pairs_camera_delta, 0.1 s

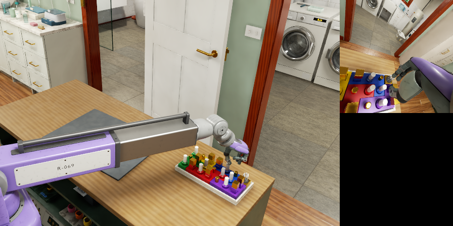R 257 193 1320, -4 85 52, 95 -14 29, 24, tips 15 28 122, 23 67 123, 6 67 123, -9 31 78, -18 32 70. Base. Camera 982, 5 -85 -52

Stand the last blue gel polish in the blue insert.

position x=+0 y=-2 z=-1 grip=+1 thumb thumb_x=+0 thumb_y=+0 thumb_z=+0 index index_x=+0 index_y=+0 index_z=+0 middle middle_x=+0 middle_y=+0 middle_z=+1 ring ring_x=+0 ring_y=+0 ring_z=-1 little little_x=+1 little_y=+0 little_z=+0 | base forward=+0 left=+0 turn_left=+0.0
